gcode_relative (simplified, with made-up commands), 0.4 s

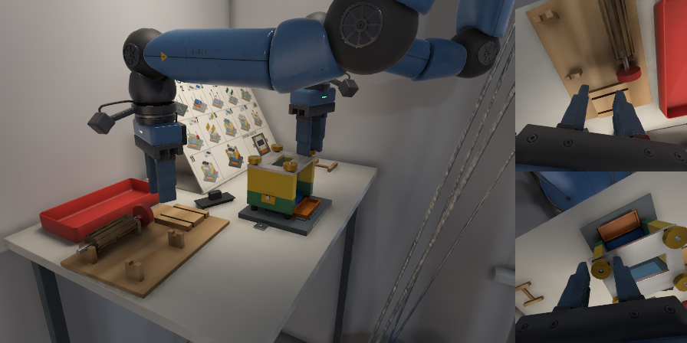R 353 -34 134, 0 0 -100, 27 96 0, 35. L 528 226 94, 0 -1 -100, 90 -44 0, 36. Base. Camera 129 626 326, 44 -83 -34, -88 -47 2

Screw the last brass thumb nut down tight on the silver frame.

T1 G91 G1 X-0.1 Y-0.1 Z-0.7 A0.1 B-0.1 C48.6 S35.3
